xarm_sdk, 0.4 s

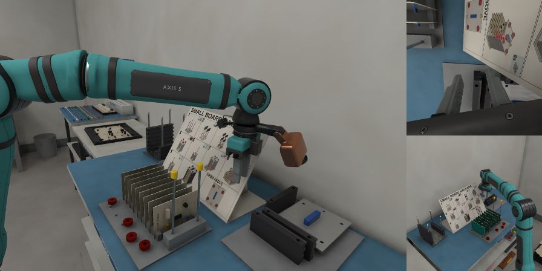R 630 -427 156, 0 1 -100, 99 10 0, 36. Base. Camera 120 -718 463, 72 61 -32, 66 -75 4
arm.set_servo_cartesian([630.4, -426.7, 156.1, -180.0, -0.6, 95.9])
arm.set_gripper_position(274)
base.move(0.0, 0.0, 0.0)

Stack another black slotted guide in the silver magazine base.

arm.set_servo_cartesian([621.7, -530.0, 100.4, -180.1, -0.1, 81.7])
